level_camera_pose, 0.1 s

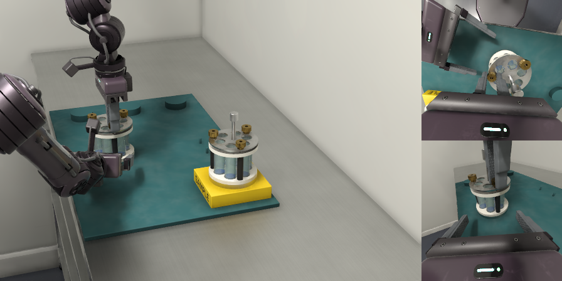R -239 698 1324, 5 35 94, 100 1 -5, 110. L -219 632 1368, 0 100 0, -35 0 94, 20. Base. Camera 748, 0 44 90, 100 0 0
R440674581505535594600501495110 L445658592500600500465500594020 B500500500

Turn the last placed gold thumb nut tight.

L445658592500600500465500594035
